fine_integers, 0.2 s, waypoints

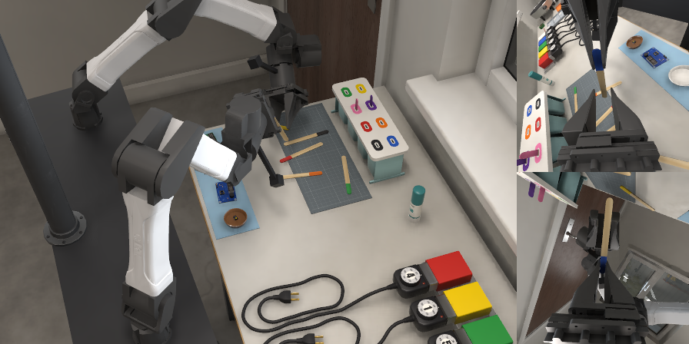R 425 50 158, 52 84 -16, -83 44 -35, 9. L 454 59 103, -21 -82 -54, -82 44 -36, 27. Camera 79 -955 1171, 20 63 -75, 94 -35 -5
42481,4994,15796,-11212,13560,4807,896,45416,5909,10268,9933,-20949,9809,2679

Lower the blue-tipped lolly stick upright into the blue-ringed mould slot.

42530,4954,15878,-11154,13572,4789,415,45367,5953,10319,9921,-20932,9775,2661
